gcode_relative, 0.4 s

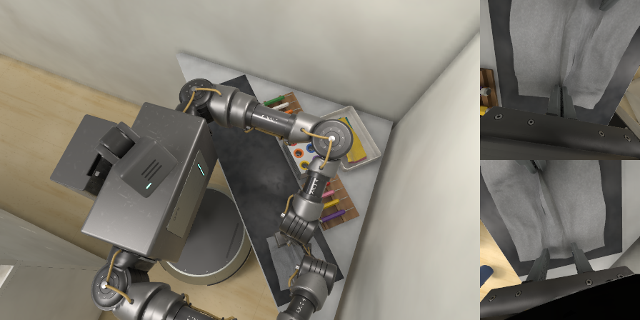R 513 -88 843, 0 0 -100, 80 60 0, 42. L 431 19 833, 0 0 -100, -80 -60 0, 2. Base. Camera 371 -145 1969, -16 32 -93, 95 32 -6

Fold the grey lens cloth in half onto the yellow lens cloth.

T1 G91 G1 X-1.3 Y0.9 Z-7.7 A0.0 B0.0 C0.0 S42.4
T2 G91 G1 X0.0 Y0.0 Z0.0 A0.0 B0.0 C0.0 S5.9
